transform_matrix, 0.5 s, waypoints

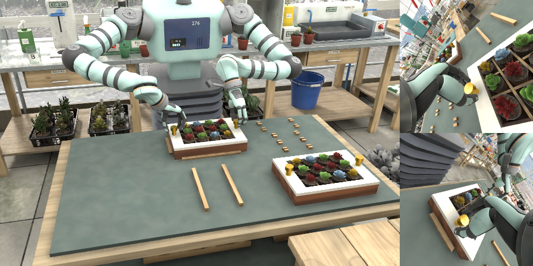R 431 -118 89, 0 0 -100, -31 95 0, 32, tips 13 17 105, 18 62 106, 3 62 105. L 431 116 90, 0 0 -100, -97 -26 0, 32, tips 13 -17 104, 18 -61 106, 4 -62 105. Base. Camera 1549 -258 699, -85 18 -49, 21 98 0
right matrix: -0.951 -0.309 -0.001 0.431 -0.309 0.951 -0.002 -0.118 0.002 -0.001 -1.000 0.089; gripper: 0.032; thumb: 0.013 0.017 0.105; index: 0.018 0.062 0.106; middle: 0.003 0.062 0.105
left matrix: 0.261 -0.965 0.000 0.431 -0.965 -0.261 -0.001 0.116 0.001 0.000 -1.000 0.090; gripper: 0.032; thumb: 0.013 -0.017 0.104; index: 0.018 -0.061 0.106; middle: 0.004 -0.062 0.105
base: 0.000 0.000 0.000

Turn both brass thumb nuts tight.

right matrix: -0.242 -0.970 -0.002 0.431 -0.970 0.242 -0.002 -0.117 0.003 0.002 -1.000 0.089; gripper: 0.033; thumb: 0.012 0.017 0.105
left gripper: 0.031; middle: 0.004 -0.061 0.105
